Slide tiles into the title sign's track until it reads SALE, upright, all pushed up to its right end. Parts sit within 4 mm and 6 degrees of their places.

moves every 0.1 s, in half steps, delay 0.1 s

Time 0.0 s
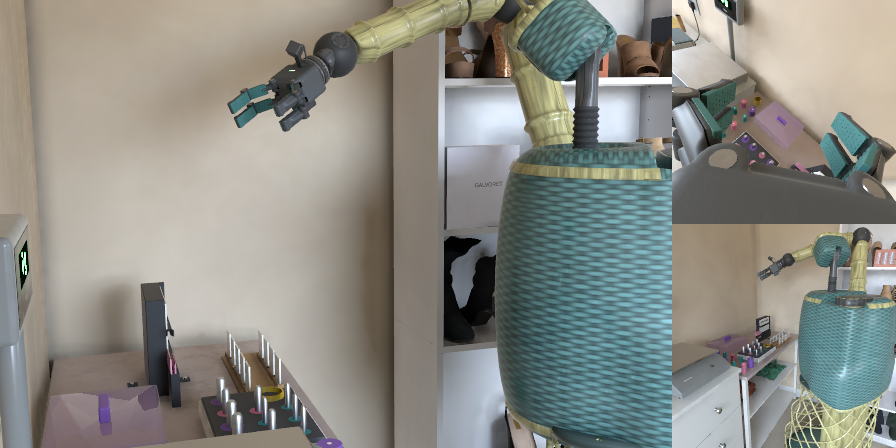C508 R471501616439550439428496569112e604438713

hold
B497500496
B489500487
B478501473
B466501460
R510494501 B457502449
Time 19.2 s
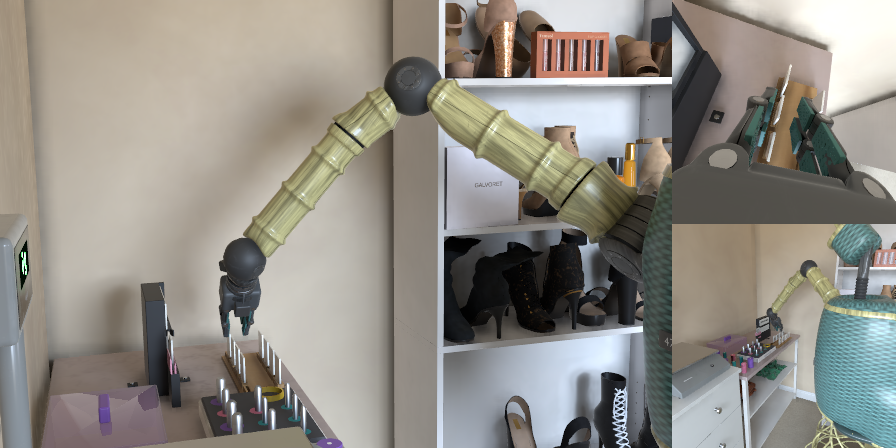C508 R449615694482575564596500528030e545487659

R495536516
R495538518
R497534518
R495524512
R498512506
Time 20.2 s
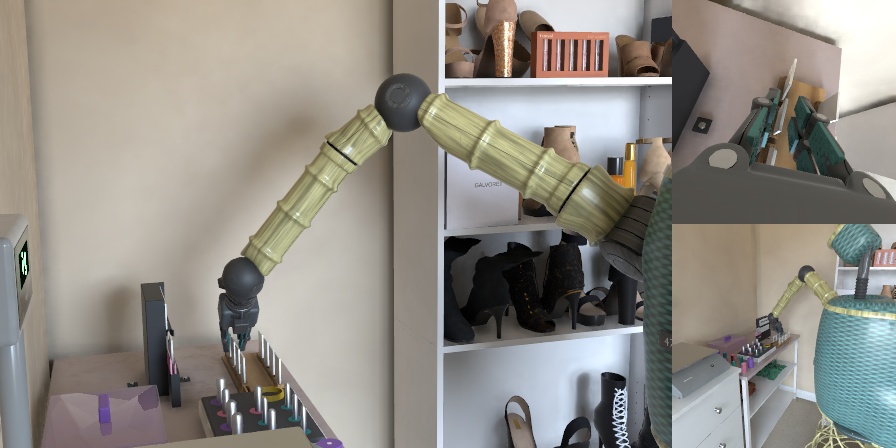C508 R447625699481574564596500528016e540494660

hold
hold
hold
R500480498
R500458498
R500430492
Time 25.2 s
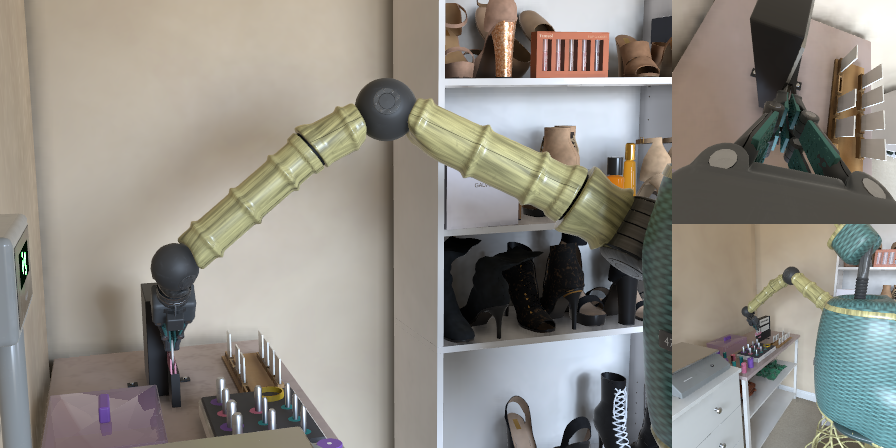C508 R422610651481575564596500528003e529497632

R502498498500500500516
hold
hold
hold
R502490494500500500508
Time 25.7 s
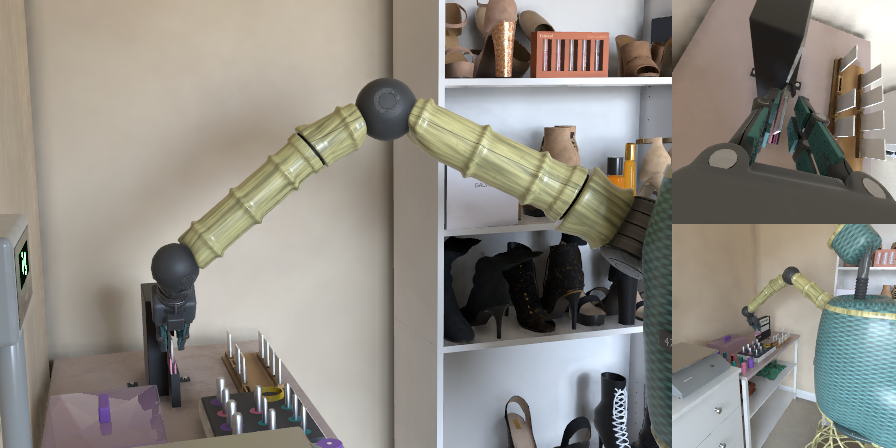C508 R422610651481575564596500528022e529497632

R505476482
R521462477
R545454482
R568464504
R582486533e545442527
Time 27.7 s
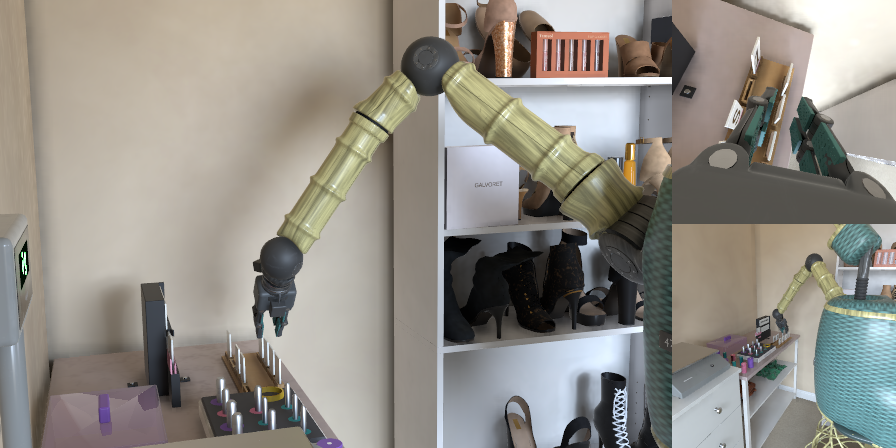C508 R468615691482576562596500528030e553477661

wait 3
R500498498
hold
hold
R500512506498500500494
R497524512e486516501
R497536518500500500500e480522499
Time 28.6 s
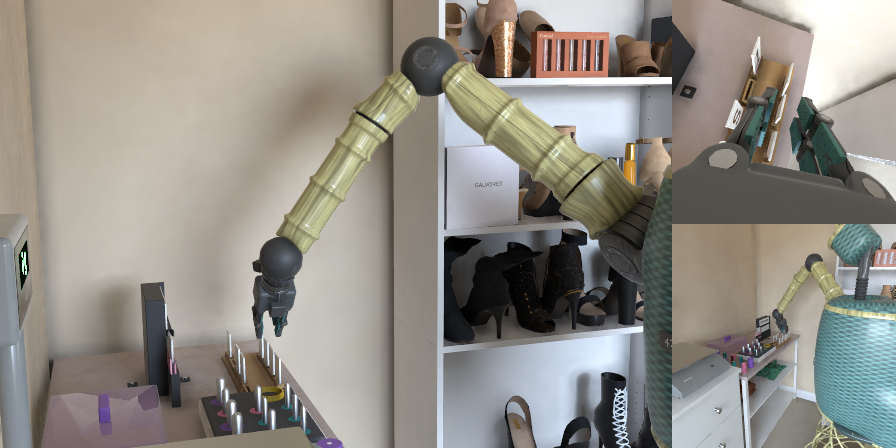C508 R468616691482576562596500528030e553478661

R495538518
R497534518
R497524514
R500514506
R500504500
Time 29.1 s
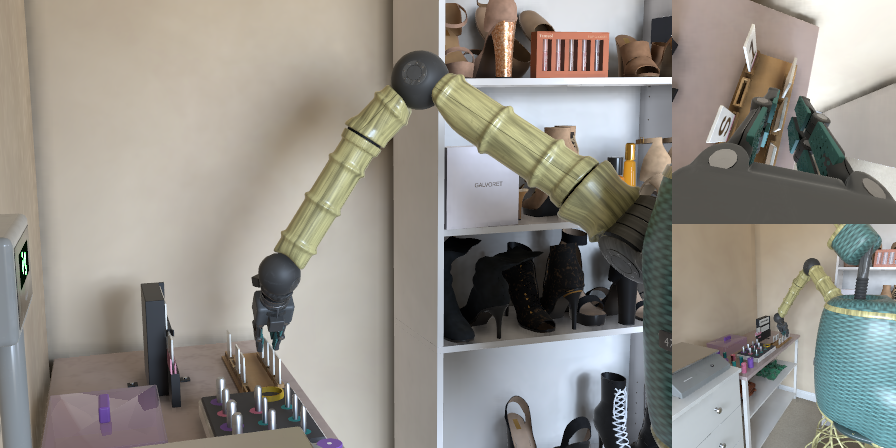C508 R466624696482577562596500528024e548484662

hold
R502498500500500500476
R500498500
hold
hold
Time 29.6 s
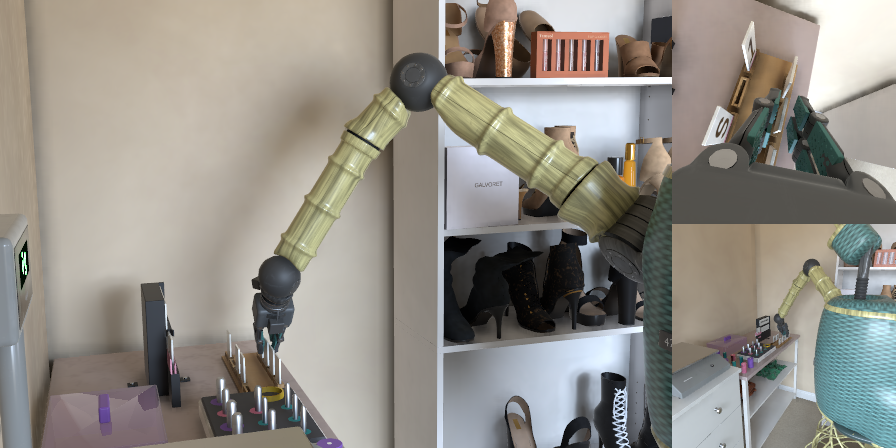C508 R466626696482577562596500528012e548485662

R502498498
hold
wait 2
R500478498
R500454498
R498426492
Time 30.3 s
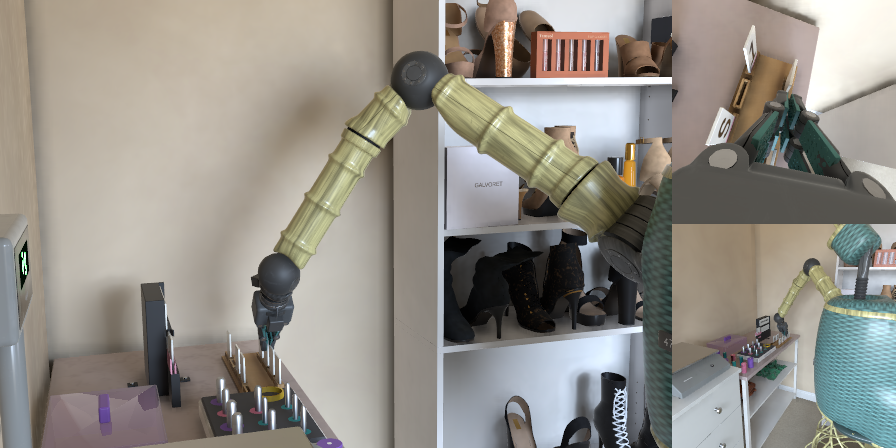C508 R466623696482577562596500528003e548484662

R495408484
R482408463
R467424442
R454452421
R449476411
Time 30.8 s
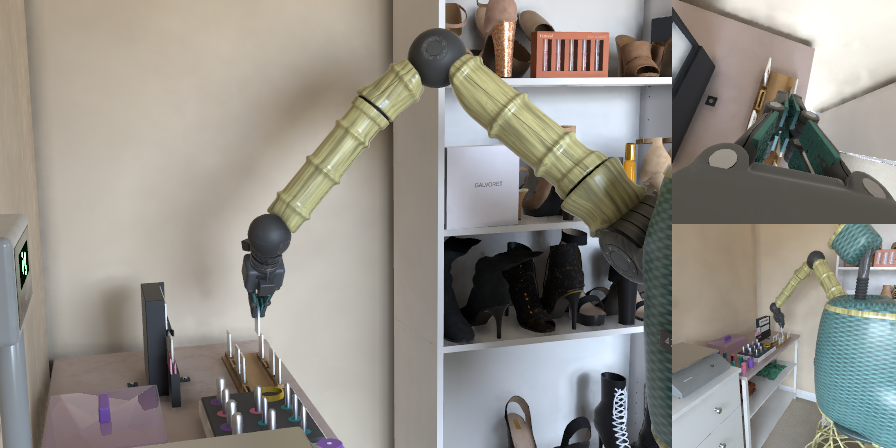C508 R461602687482577562596500528003e556473660

R447490405
R447494405
R449496405
R447496405
R447496405
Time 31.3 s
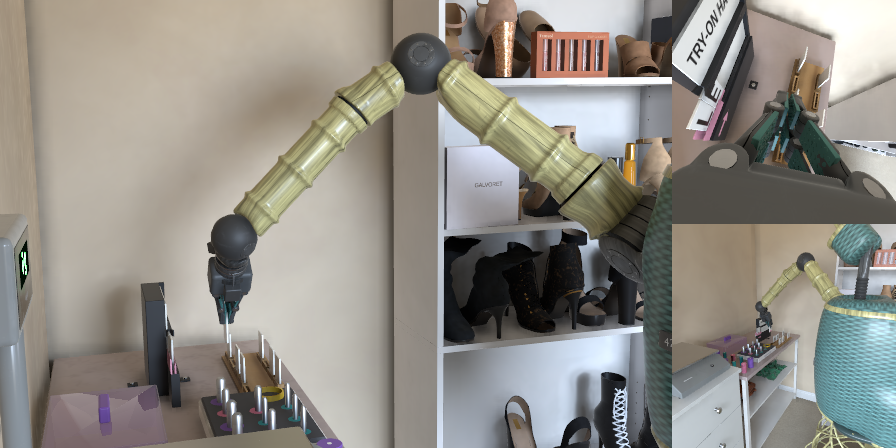C508 R447600662482576562596499528003e547476646

R445498409
R436498422
R429498438e461542450
R438498463e468538464
R455498483e479528479
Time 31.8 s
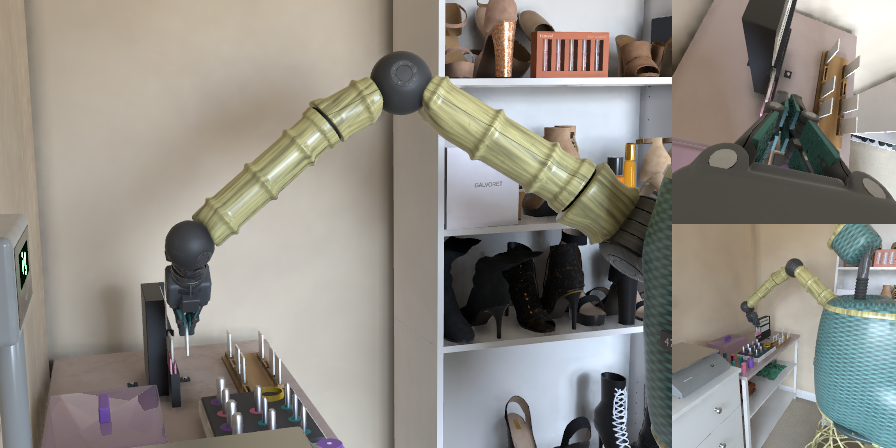C508 R430600641483576562596499528003e536486631

R476496495
R494498500500500502500
hold
R502498500
R502500500
R502510500
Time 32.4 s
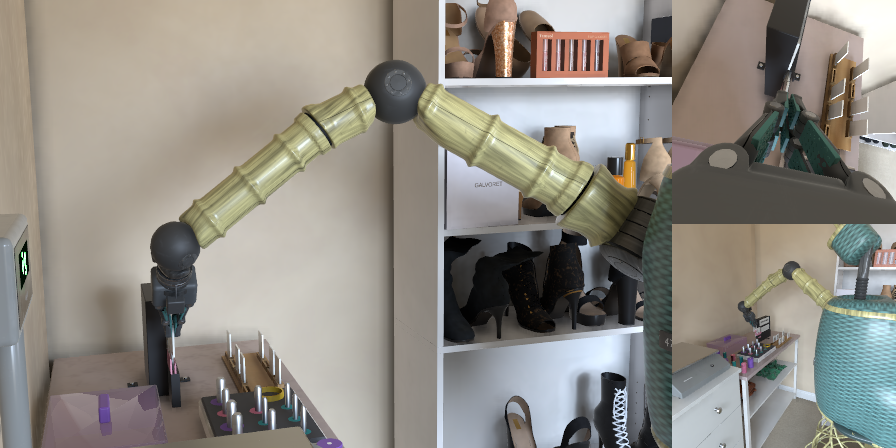C508 R425599640482576562596500528003e533490628

R500520502
R500526502
R500528500
R502528500
R500526500
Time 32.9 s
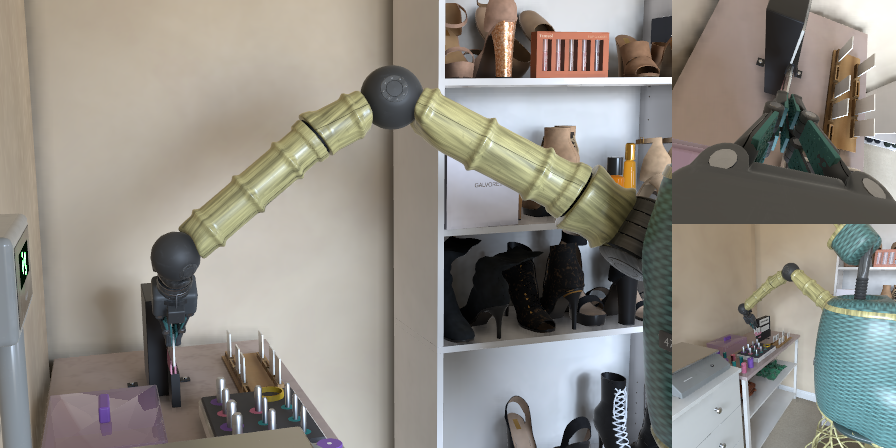C508 R425605640482576562596500528003e531492628

R500520506
R497512512
R495504518
R495500522
R493498526
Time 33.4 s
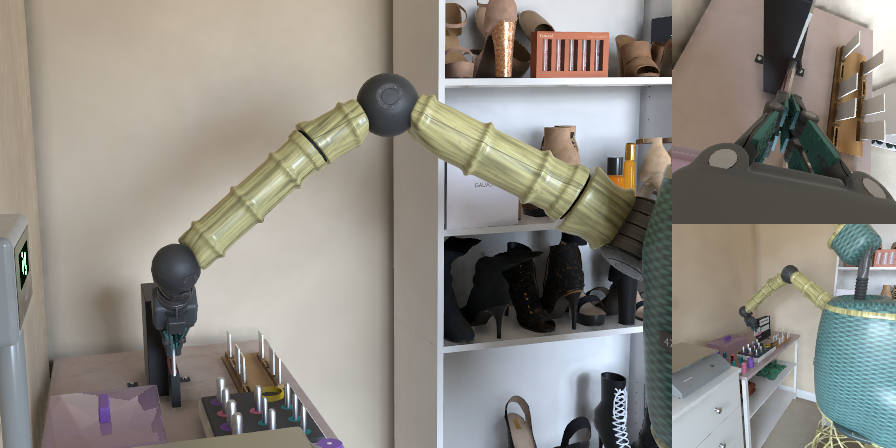C508 R424610643482576562596500528003e530495629

R492498530
R492500530
R495500526
R497498514
hold
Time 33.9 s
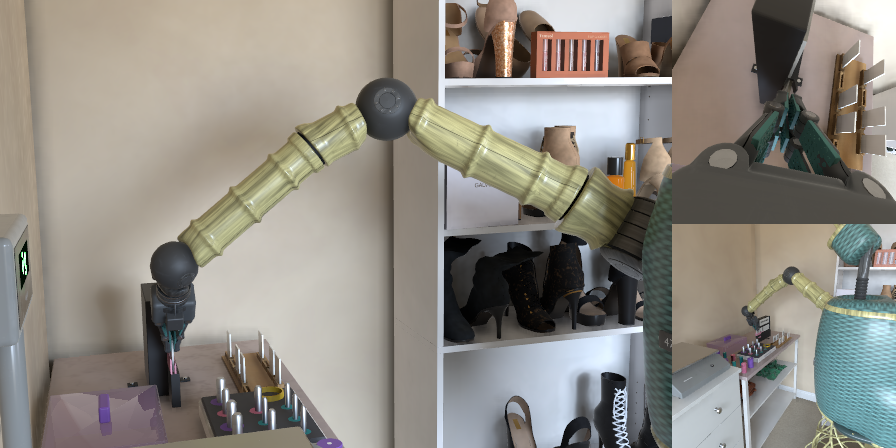C508 R422610650482577562596500528003e530497633

hold
hold
R500498500500500500516
hold
hold
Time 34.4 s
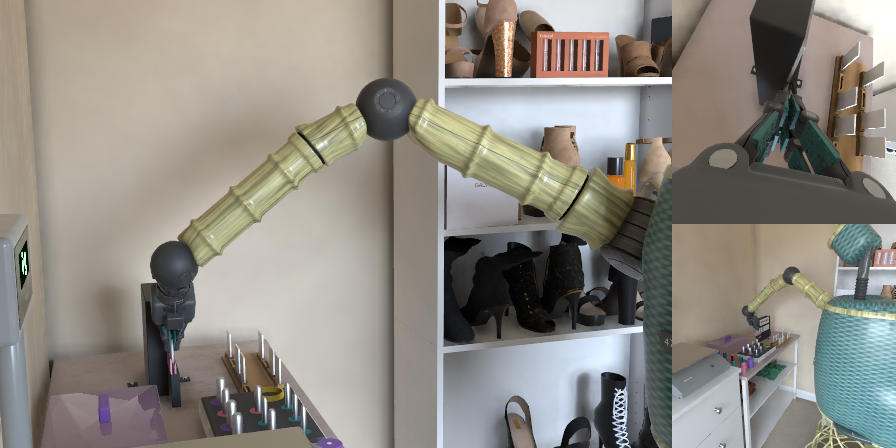C508 R422610651482576562596500528003e530497633

hold
R502496496500500500508
R505486488
R509472480
R527456477
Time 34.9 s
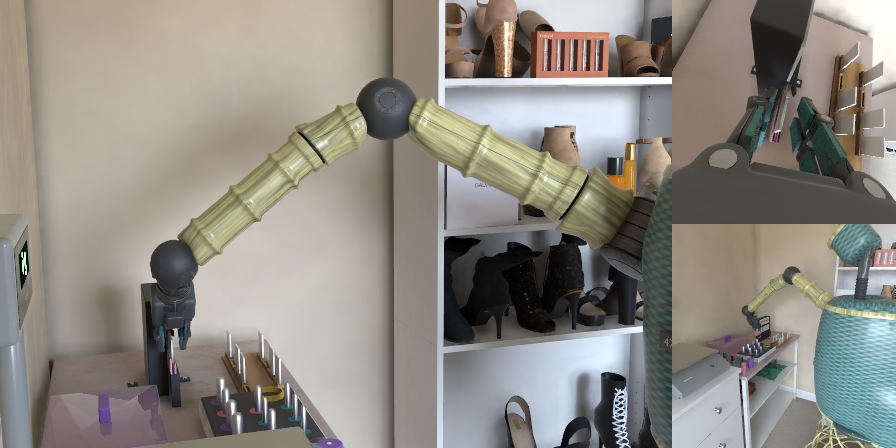C508 R422609650482577562596500528030e530497633

R547454485
R566470510
R576494538e541448528
R573516558
R562528568
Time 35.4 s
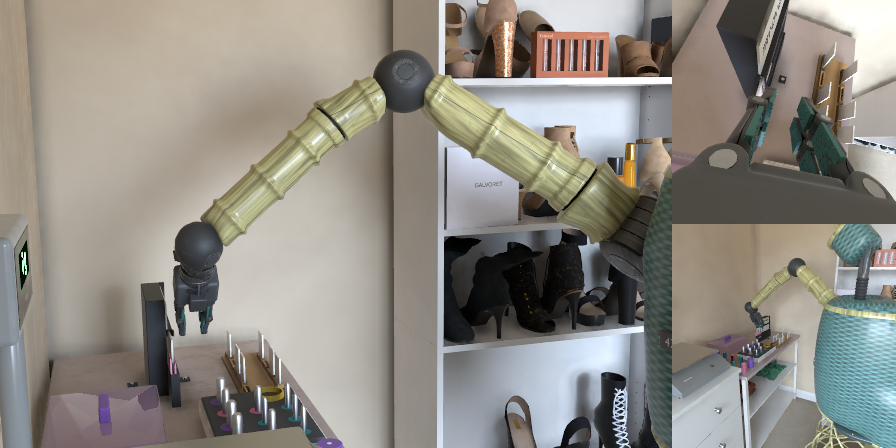C508 R433601649481576562596500528030e539483636

R550536573502500500500
R544542579
R538540574
R534536566
R527526550
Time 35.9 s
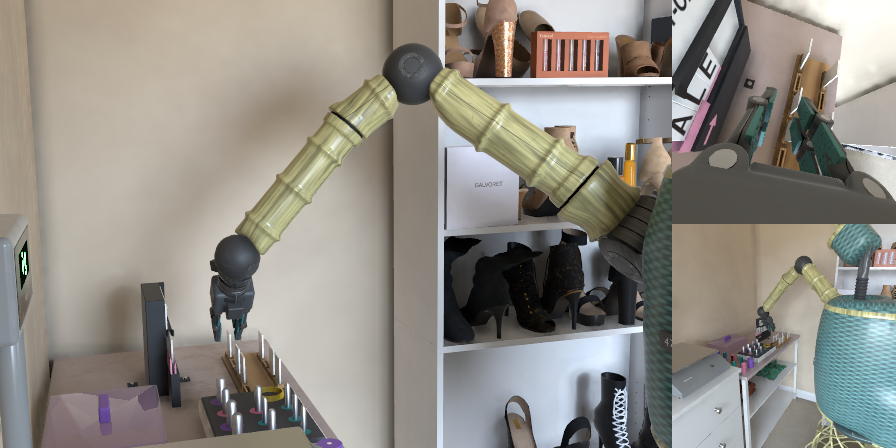C508 R449611670481576562596500529030e543481647

R518516531
R509508515502500500500
hold
hold
hold
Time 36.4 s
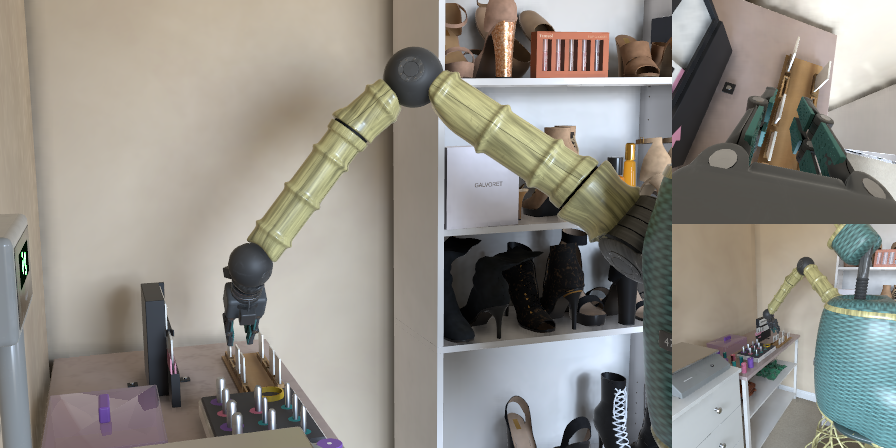C508 R453616678481576563596500528030e544482650

R500510506500500500494
R497522512
R495532518
R493534520
R495530518
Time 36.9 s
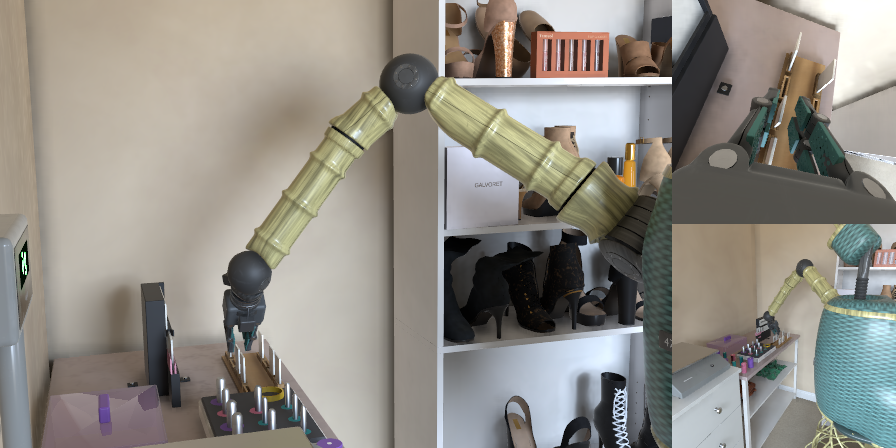C508 R452621681481576563596500528024e542485651

R497524514
R500512508
hold
hold
R502498498500500500476
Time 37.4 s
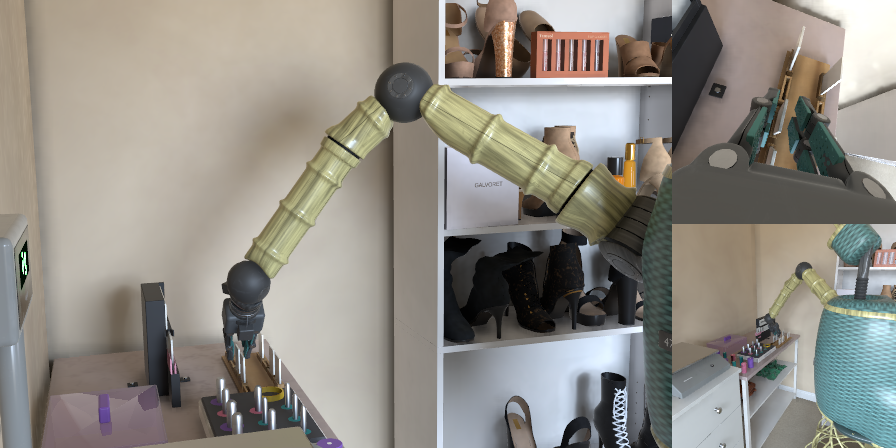C508 R451625684481576563596500528024e540490652

hold
hold
R500498498
hold
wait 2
R502480498
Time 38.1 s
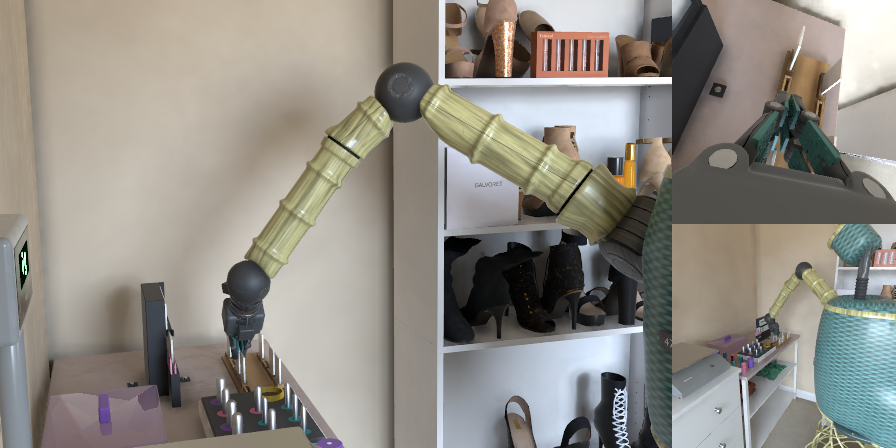C508 R451625684481576563596500528003e540490652

R500458498
R500432494
R499416488
R490412469e527456485
R481422447e514466471
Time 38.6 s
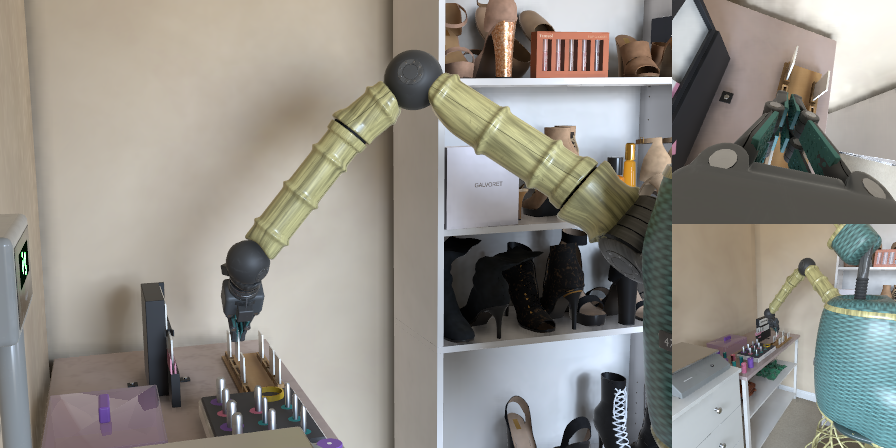C508 R451613683481576563596500529003e545482654

R472444426
R467466412
R465486408
R463494404
R463498404
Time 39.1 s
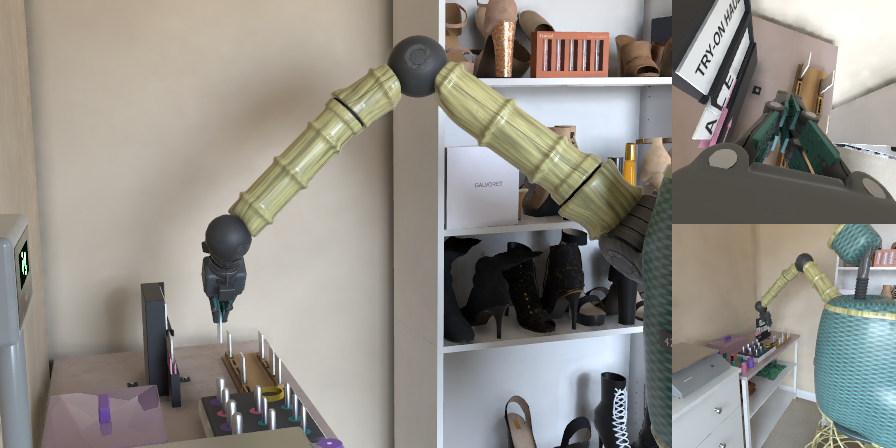C508 R444600663482576563596500528003e545478643

R459498408500500500500
R448498425
R439498445
R446500465
R461500484
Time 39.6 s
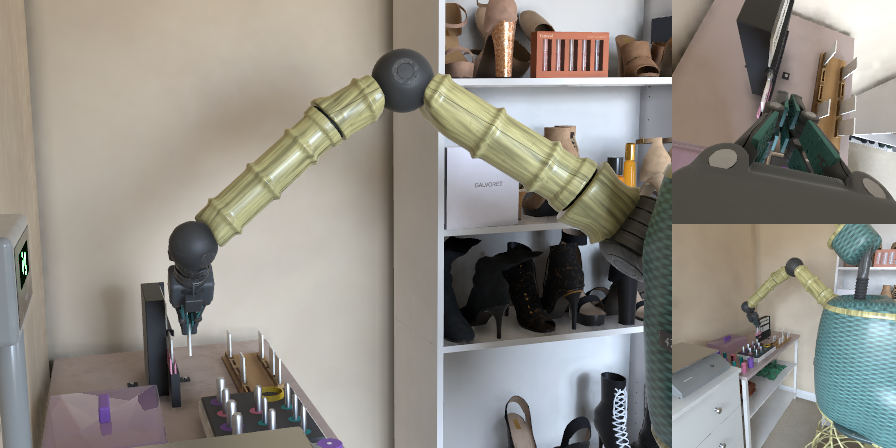C508 R432599643482575563596499528003e536486630

R480498495
R494496498
hold
hold
R502510502
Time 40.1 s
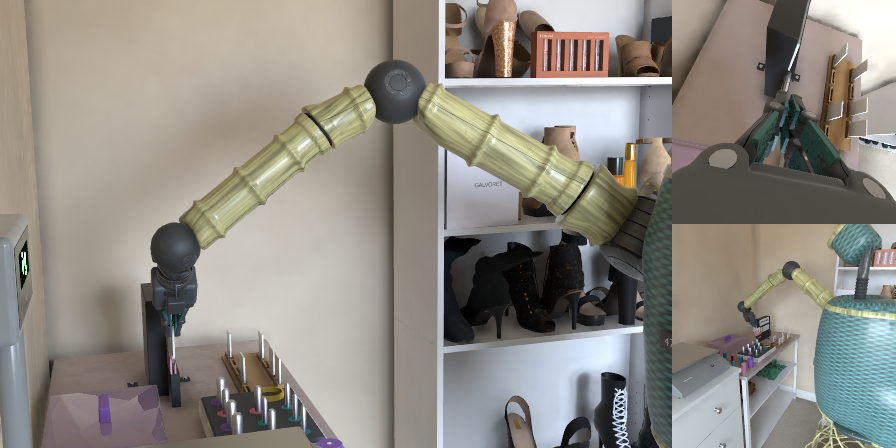C508 R425599640482576563596500528003e533489627

R502520502
R500526502
R500528500
R500528500
R500526500
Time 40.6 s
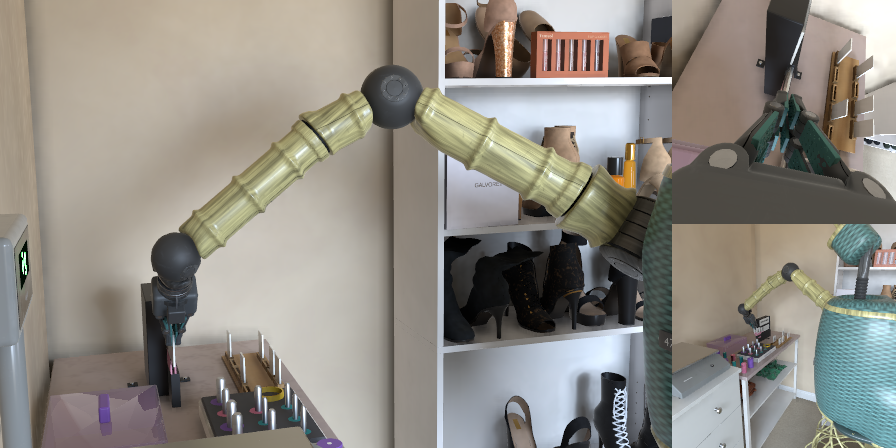C508 R425605640482575563596500528003e531492627

R500520506
R497514514
R495504520
R495500524
R493498526
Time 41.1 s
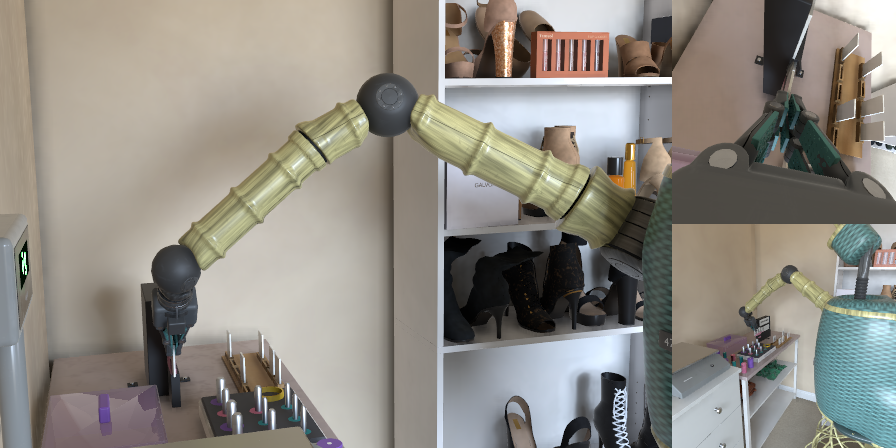C508 R424610643482576563596500528003e530495628

R492498528
R492498528e500504508
R495500526
R497498514
hold
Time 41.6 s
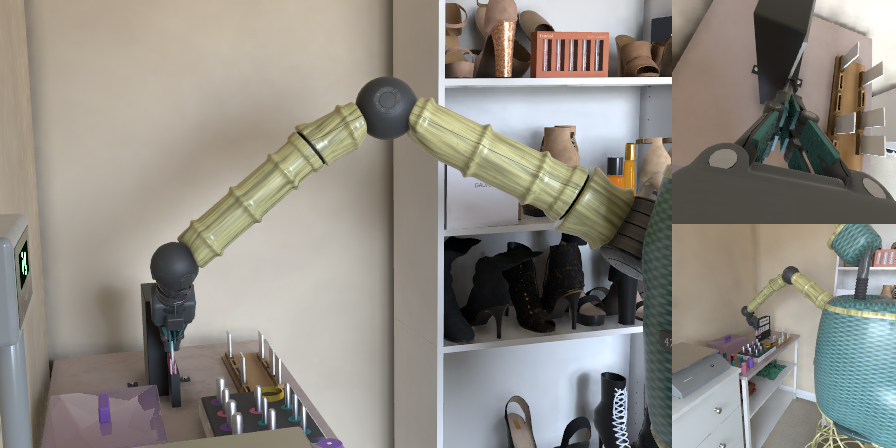C508 R422610650482576563596500528003e530497631

R500498500
hold
R502498500500500500516
hold
hold
R500498498
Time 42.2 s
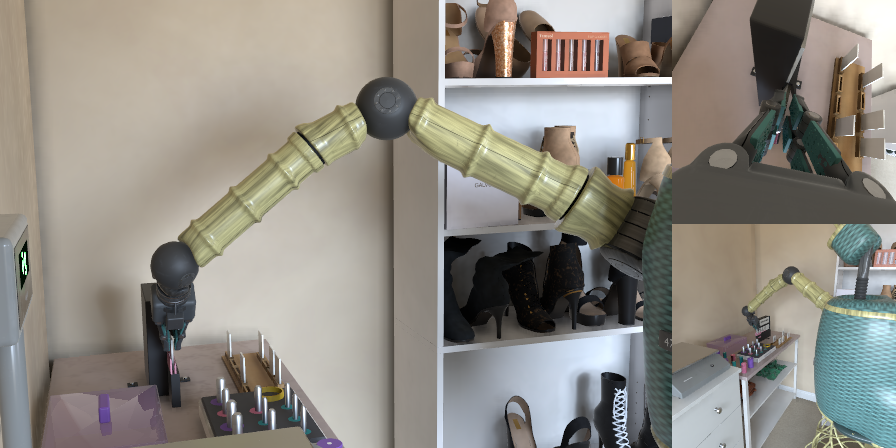C508 R422610651482576563596500528019e530497632

R500498494
R507500478
R514500459
R520498437500498500500
R522500429500494500478
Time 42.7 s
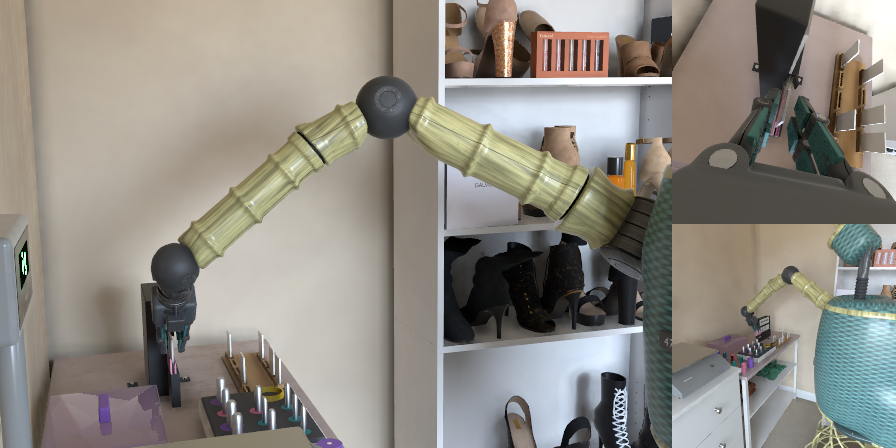C508 R423610647482576563596500528022e530496630

R519504451500486500500
R515508481500476500500
R510510501500472500500
R508508504500470500500
R508508504500470500500
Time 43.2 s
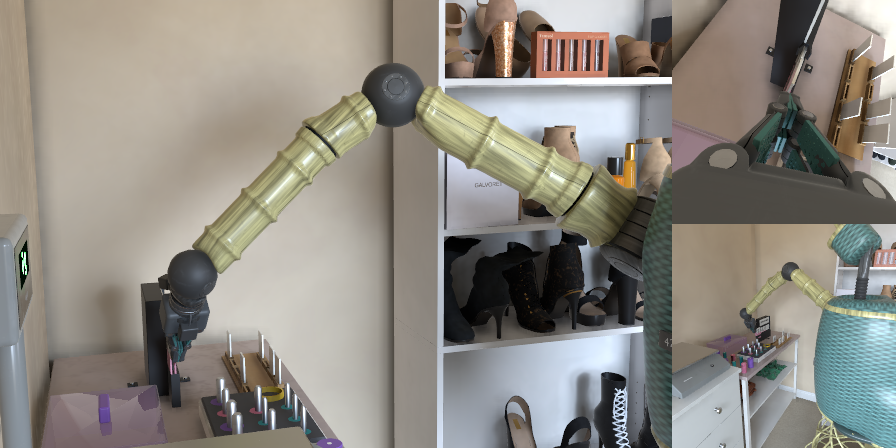C508 R427611637473575560591500541000e532490627

R508508504500470502500
R508508504500472502500e513480511
R508510504502472500500
R508508504502470500500
R508508506500470500500
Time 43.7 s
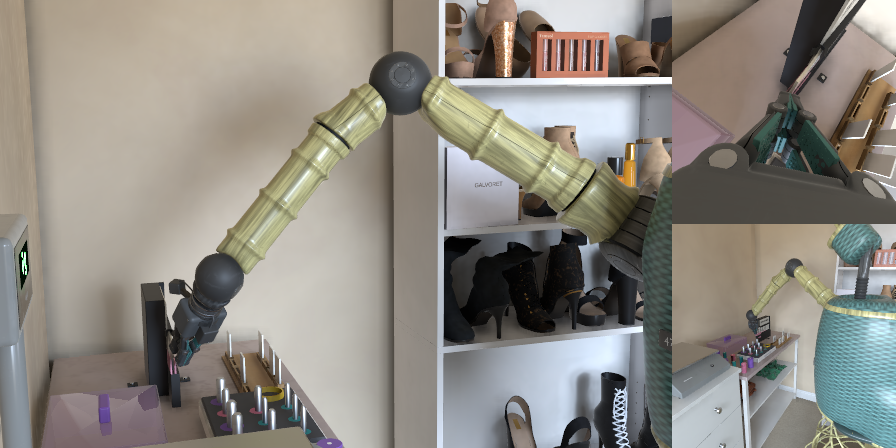C508 R429614638456575550575500566000e536485631

R508508506500472500500
R506508506500472500500
R504508506500470500500
R506508506500472500500
R506506506500478502500
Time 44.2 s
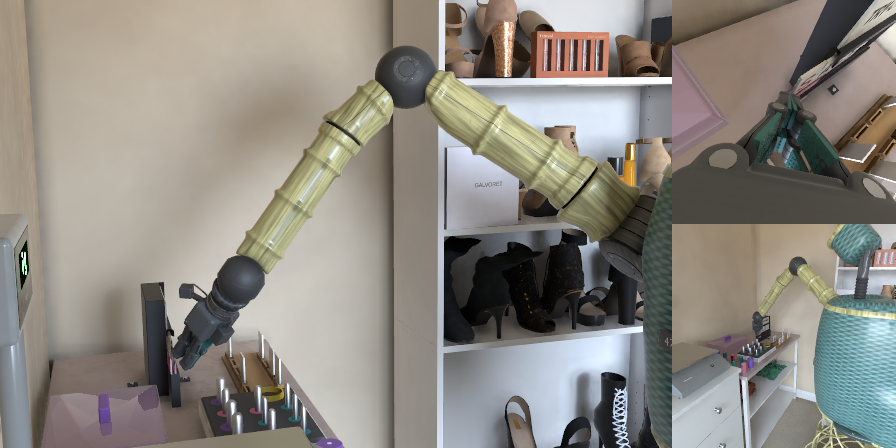C508 R431617640444575536555500584000e539483637

R504504504500484500500
R502502502500490500500
Re502500500
hold
hold
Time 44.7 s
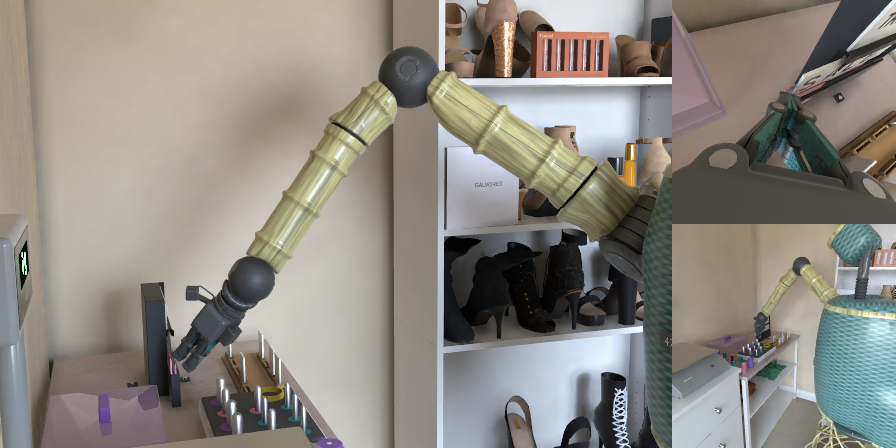C508 R431618641440574529543500590000e541483643

hold
hold
hold
hold
hold
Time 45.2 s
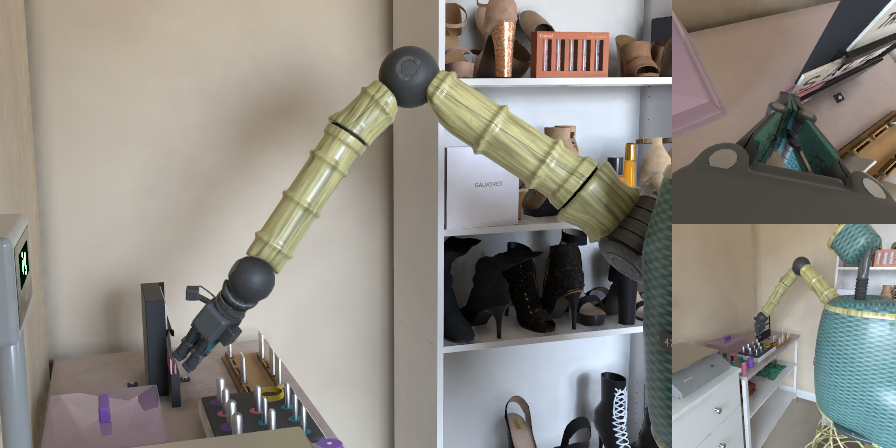C508 R431618641440574529543500590000e541482642

hold
hold
hold
R498500508
R493502518
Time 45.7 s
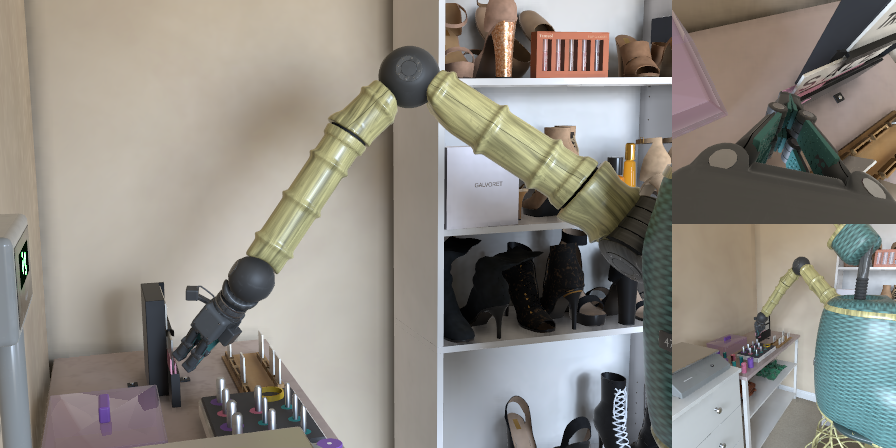C508 R431618641440574529543500590000e541482642

R490504528
R488502533
R490500536
R490498538
R488498539
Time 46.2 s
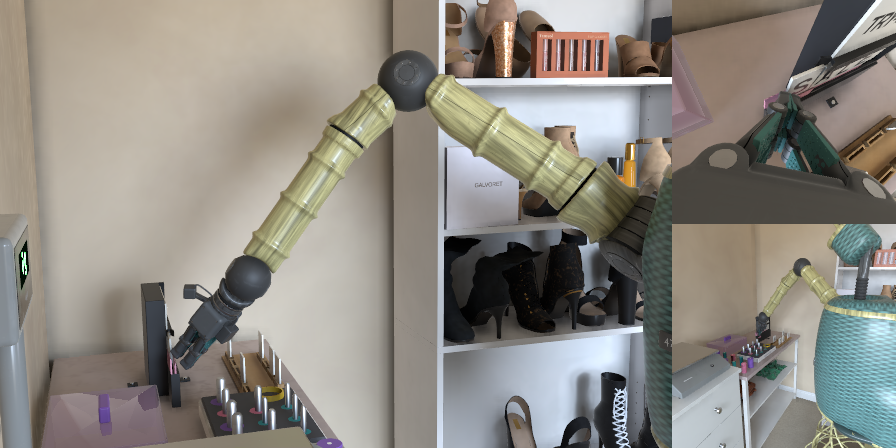C508 R429619647440574529543500590000e541484646

R488498537
R490498534e498504506
R490500530
R493500520
R495498514
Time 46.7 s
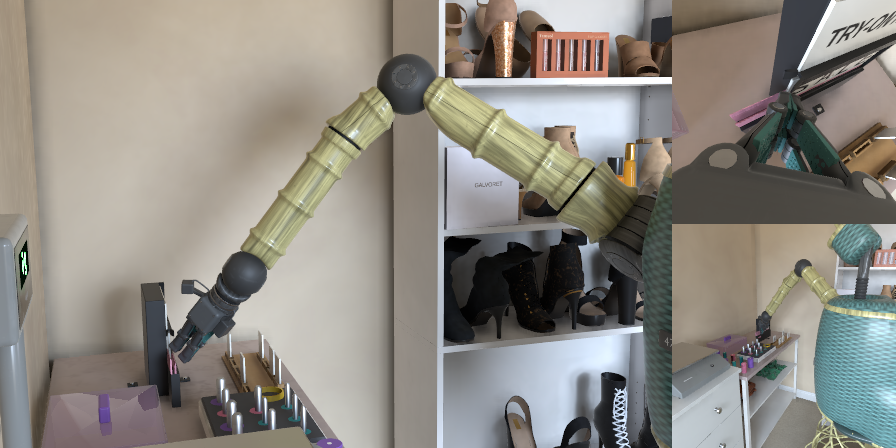C508 R426619658440574529543500590000e541486649

hold
hold
hold
R510486495
R525472487502500500540
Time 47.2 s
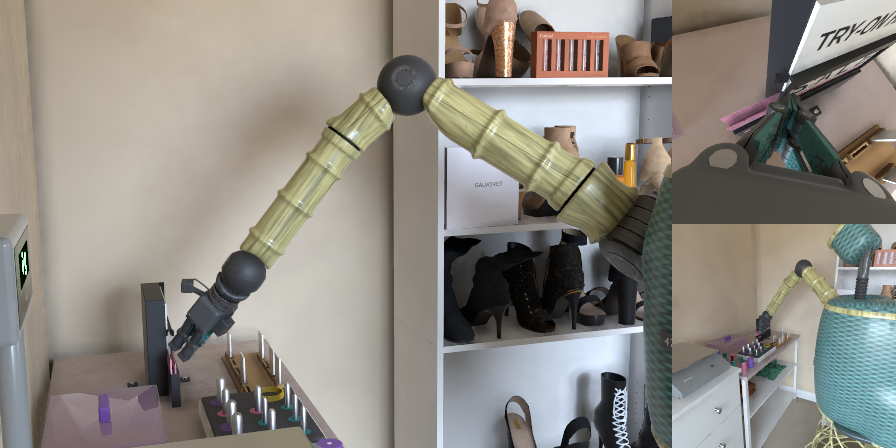C508 R426619660440574529543500590000e541486650

R541458480502500500540
R553452477500500502540
R567452482500502502540
R581454486502502502540
R585456489502500504540e562450531
